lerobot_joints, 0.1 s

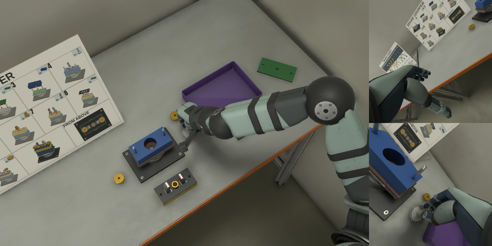R joints 136 14 30 100 41 0 3, 584 -186 53, 0 0 -100, 96 -27 0, 6, tips 12 30 104, 18 49 106, 3 48 105, -10 44 102. L joints 157 -13 -59 120 -56 -14 -13, 438 352 172, 0 0 -100, -100 0 0, 81, tips 13 10 103, 18 -89 104, 3 -89 105, -11 -90 102. Torso joints 633. Base. Camera 242 156 1039, 32 -31 -89, -76 -65 -5
{"right_j1.pos": 136.3, "right_j2.pos": 14.2, "right_j3.pos": 30.2, "right_j4.pos": 99.5, "right_j5.pos": 41.4, "right_j6.pos": -0.3, "right_j7.pos": 3.4, "right_grip.pos": 7, "right_thumb_x.pos": 12.4, "right_thumb_y.pos": 29.9, "right_thumb_z.pos": 104.2, "right_index_x.pos": 18.2, "right_index_y.pos": 48.6, "right_index_z.pos": 105.6, "right_middle_x.pos": 3.2, "right_middle_y.pos": 48.1, "right_middle_z.pos": 105.4, "right_ring_x.pos": -10.1, "right_ring_y.pos": 43.8, "right_ring_z.pos": 101.8, "left_j1.pos": 156.5, "left_j2.pos": -13.1, "left_j3.pos": -58.5, "left_j4.pos": 120.0, "left_j5.pos": -55.5, "left_j6.pos": -13.6, "left_j7.pos": -13.0, "left_grip.pos": 100, "left_thumb_x.pos": 12.6, "left_thumb_y.pos": 10.3, "left_thumb_z.pos": 103.3, "left_index_x.pos": 17.7, "left_index_y.pos": -89.0, "left_index_z.pos": 104.3, "left_middle_x.pos": 3.4, "left_middle_y.pos": -89.5, "left_middle_z.pos": 105.3, "left_ring_x.pos": -10.5, "left_ring_y.pos": -90.1, "left_ring_z.pos": 102.1, "t1.pos": 633.4, "forward.pos": 0.0, "left.pos": 0.0, "turn_left.pos": 0.0}

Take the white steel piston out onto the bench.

{"right_j1.pos": 135.7, "right_j2.pos": 14.1, "right_j3.pos": 30.1, "right_j4.pos": 99.7, "right_j5.pos": 41.2, "right_j6.pos": 0.4, "right_j7.pos": 3.6, "right_grip.pos": 0, "right_thumb_x.pos": 12.9, "right_thumb_y.pos": 33.6, "right_thumb_z.pos": 103.2, "right_index_x.pos": 17.4, "right_index_y.pos": 45.9, "right_index_z.pos": 104.7, "right_middle_x.pos": 3.3, "right_middle_y.pos": 48.0, "right_middle_z.pos": 104.9, "right_ring_x.pos": -10.1, "right_ring_y.pos": 43.7, "right_ring_z.pos": 101.8, "left_j1.pos": 156.5, "left_j2.pos": -13.1, "left_j3.pos": -58.5, "left_j4.pos": 119.9, "left_j5.pos": -55.5, "left_j6.pos": -13.6, "left_j7.pos": -12.9, "left_grip.pos": 100, "left_thumb_x.pos": 12.6, "left_thumb_y.pos": 10.3, "left_thumb_z.pos": 103.3, "left_index_x.pos": 17.7, "left_index_y.pos": -89.0, "left_index_z.pos": 104.3, "left_middle_x.pos": 3.4, "left_middle_y.pos": -89.5, "left_middle_z.pos": 105.3, "left_ring_x.pos": -10.5, "left_ring_y.pos": -90.1, "left_ring_z.pos": 102.1, "t1.pos": 633.4, "forward.pos": -0.1, "left.pos": 0.0, "turn_left.pos": 0.0}
